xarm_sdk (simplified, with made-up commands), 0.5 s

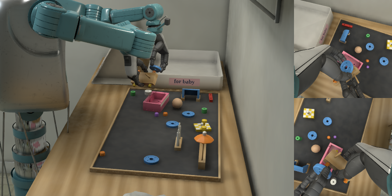R 472 -3 130, 67 32 -67, -49 -49 -72, 27, tips 15 18 124, 15 75 125, 6 45 63. L 529 -2 173, -48 -49 -73, -68 -31 66, 44, tips 15 -15 125, 24 -74 126, 6 -74 125. Base. Camera -245 -1753 791, 36 86 -37, 92 -38 1
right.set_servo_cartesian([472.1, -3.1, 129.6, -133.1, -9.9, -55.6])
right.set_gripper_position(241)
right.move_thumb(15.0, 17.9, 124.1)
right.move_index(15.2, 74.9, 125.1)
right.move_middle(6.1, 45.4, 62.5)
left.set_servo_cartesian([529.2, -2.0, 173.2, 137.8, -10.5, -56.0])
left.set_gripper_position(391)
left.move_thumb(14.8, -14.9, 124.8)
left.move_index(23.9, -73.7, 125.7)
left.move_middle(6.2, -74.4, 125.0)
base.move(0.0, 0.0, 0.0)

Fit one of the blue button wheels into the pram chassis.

right.set_servo_cartesian([472.2, -3.3, 130.1, -133.1, -9.9, -55.6])
right.set_gripper_position(108)
right.move_thumb(16.9, 38.0, 120.0)
right.move_index(17.4, 55.1, 120.4)
right.move_middle(6.1, 45.5, 62.6)
left.set_servo_cartesian([521.6, -9.3, 163.1, 137.8, -10.5, -56.0])
left.set_gripper_position(260)
left.move_thumb(15.6, -23.7, 124.1)
left.move_index(23.8, -68.9, 124.4)
left.move_middle(6.1, -70.4, 124.0)
